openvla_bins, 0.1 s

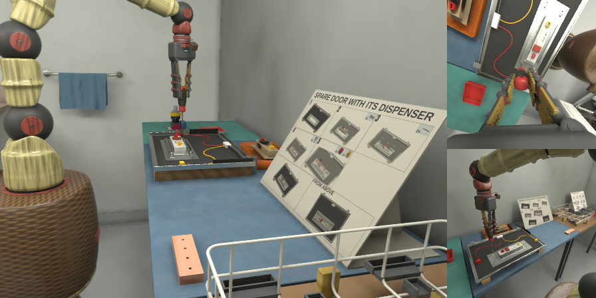R -156 -215 1257, -2 97 25, -77 14 -62, 30. Camera 301, 2 -97 -25

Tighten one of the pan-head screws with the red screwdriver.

128 128 127 128 93 120 0
